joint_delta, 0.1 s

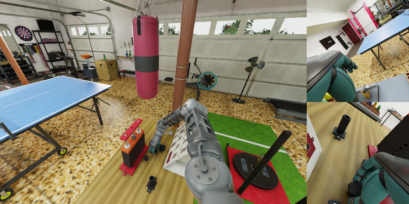R joints 65 99 -124 70 -10 56 49, 203 -672 27, 0 0 -100, 62 79 0, 33, tips 15 20 124, 24 69 126, 6 69 125, -10 40 59. L joints -10 76 18 137 44 -61 48, 499 341 366, 39 -1 -92, -92 0 -39, 96, tips 15 12 123, 21 -106 124, 4 -106 125, -13 -107 122. Torso joints 374. Base. Head -85 30. Camera 168 -90 804, 7 -86 -50, -100 -9 0

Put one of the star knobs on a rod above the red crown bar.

R493529541525458506532485t502516497i499490498m500495498r500501498 L500500500501500500500500 B500500500 E501500
